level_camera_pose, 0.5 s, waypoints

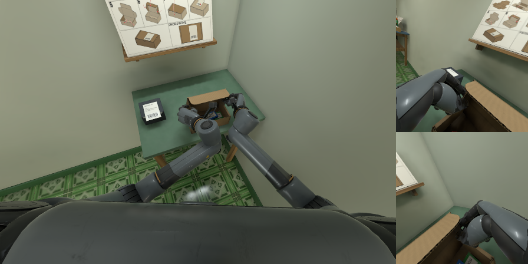R 138 505 504, -57 54 62, 72 -4 70, 3, tips 18 39 123, 25 62 128, 6 55 124, -14 43 56. L -37 505 443, 12 56 82, 98 5 -18, 3, tips 18 -39 124, 25 -61 127, 6 -55 124, -14 -43 57. Base. Head 2 58. Camera 1446, 0 85 53, 100 0 0
R535626376443554562572496570003t500500500i500500500m500500500r500500500 L491626361512556582598505482003t500500500i500500500m500500500r500500500 B500500500 E500500

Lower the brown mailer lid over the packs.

R533629374440550563570494571000t498507498i499482494m500498499 L493628359514553584597508479000t497491497i499515495m500503498 E499500
